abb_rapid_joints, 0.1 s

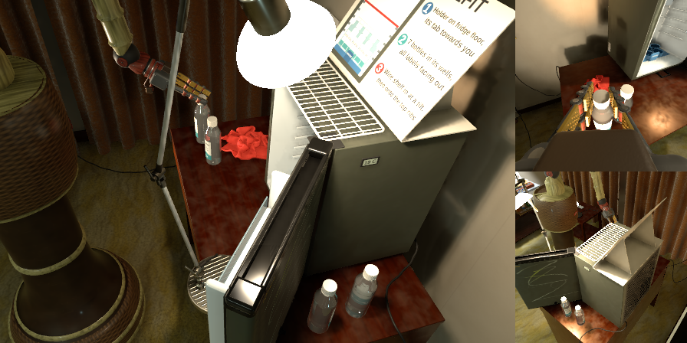R joints -9 21 75 73 56 -53 -10, 628 -85 987, 66 -56 -51, -65 -76 0, 31. Torso joints 452. Base. Camera 29 -1134 1780, 46 56 -69, 80 -60 5
MoveAbsJ [-9.4,20.7,75.0,73.4,55.6,-53.0,-10.1], vmax, fine, tool0;
g_MoveTo 30.9;
Set_torso [451.9];
Set_base [0.0,0.0,0.0];

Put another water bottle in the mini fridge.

MoveAbsJ [-9.5,19.8,75.6,74.3,55.1,-53.3,-9.5], vmax, fine, tool0;
g_MoveTo 19.8;
